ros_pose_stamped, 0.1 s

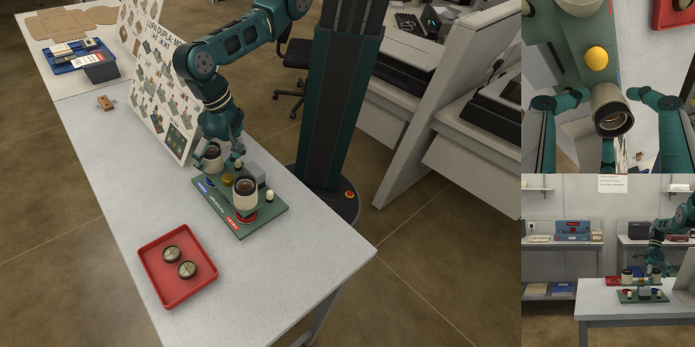R 555 -209 100, 8 -25 -96, 29 -92 26, 64, tips 0 -40 152, 35 20 152, -35 20 152. Base. Camera 998 78 588, -65 -23 -73, -35 94 1
pose: {position: {x: 0.5548, y: -0.2095, z: 0.0996}, orientation: {x: 0.980, y: 0.151, z: 0.023, w: 0.131}}
gripper: {position: 0.0636}
thumb: {thumb_x: 0.0000, thumb_y: -0.0403, thumb_z: 0.1524}
index: {index_x: 0.0345, index_y: 0.0199, index_z: 0.1520}
middle: {middle_x: -0.0347, middle_y: 0.0201, middle_z: 0.1522}
base: {forward: 0.0000, left: 0.0000, turn_left: 0.000}

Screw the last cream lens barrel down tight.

pose: {position: {x: 0.5544, y: -0.2096, z: 0.0995}, orientation: {x: 0.912, y: 0.388, z: 0.052, w: 0.121}}
gripper: {position: 0.0641}
thumb: {thumb_x: 0.0000, thumb_y: -0.0401, thumb_z: 0.1525}
index: {index_x: 0.0346, index_y: 0.0198, index_z: 0.1520}
middle: {middle_x: -0.0348, middle_y: 0.0194, middle_z: 0.1522}
base: {forward: -0.0001, left: 0.0000, turn_left: 0.000}
